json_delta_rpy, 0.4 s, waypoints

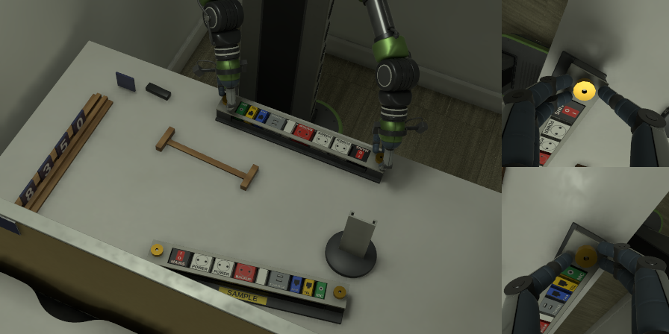R 286 -48 66, 0 0 -100, -88 -48 0, 32, tips 0 -25 145, 12 24 147, -12 24 147. L 334 363 67, 0 0 -100, 95 30 0, 31, tips 0 25 145, 12 -24 146, -12 -23 147. Base. Camera 1397 302 1543, -53 -13 -84, -30 95 4

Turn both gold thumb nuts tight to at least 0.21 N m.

{"right": {"position": {"x": 0.0, "y": 0.0, "z": -2.0}, "rotation": {"roll": -0.1, "pitch": 0.2, "yaw": -0.3}, "grip": 0.17, "thumb": {"thumb_x": 0.0, "thumb_y": 5.1, "thumb_z": 0.0}, "index": {"index_x": 0.0, "index_y": -6.6, "index_z": 0.0}, "middle": {"middle_x": 0.0, "middle_y": -6.6, "middle_z": 0.0}}, "left": {"position": {"x": 0.0, "y": 0.0, "z": -2.0}, "rotation": {"roll": 0.0, "pitch": 0.2, "yaw": -0.4}, "grip": 0.16, "thumb": {"thumb_x": 0.0, "thumb_y": -6.3, "thumb_z": 0.0}, "index": {"index_x": 0.0, "index_y": 5.0, "index_z": 0.0}, "middle": {"middle_x": 0.0, "middle_y": 6.6, "middle_z": 0.0}}, "base": {"forward": -0.3, "left": -0.2, "turn_left": 0.0}}
